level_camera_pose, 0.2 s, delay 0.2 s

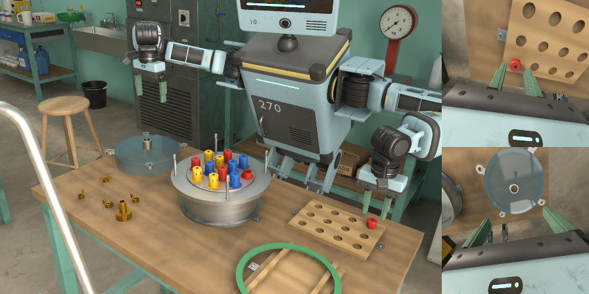R -238 426 1294, 0 100 0, -79 0 62, 110. L 424 607 866, -1 100 0, -80 -1 61, 37. Base. Camera 1522, 1 43 90, 100 -1 0
R441606574500600500421500562110 L606652467499600500420499561037 B500500500

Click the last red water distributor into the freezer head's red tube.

L606659467499600500420499561037
